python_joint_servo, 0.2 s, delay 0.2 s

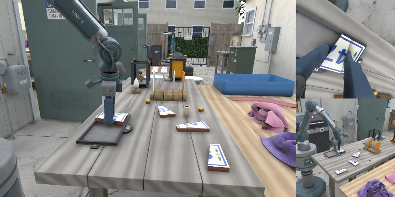R joints -33 20 117 15 43 12, 400 290 32, -8 16 -98, -15 97 17, 48. Torso joints 83. Base. Camera 586 -411 310, -5 96 -29, 100 5 0
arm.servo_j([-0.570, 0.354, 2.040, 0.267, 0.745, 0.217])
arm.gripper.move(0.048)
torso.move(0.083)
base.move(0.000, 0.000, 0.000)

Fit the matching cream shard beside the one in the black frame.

arm.servo_j([-0.560, 0.337, 2.086, 0.321, 0.661, 0.148])
arm.gripper.move(0.038)
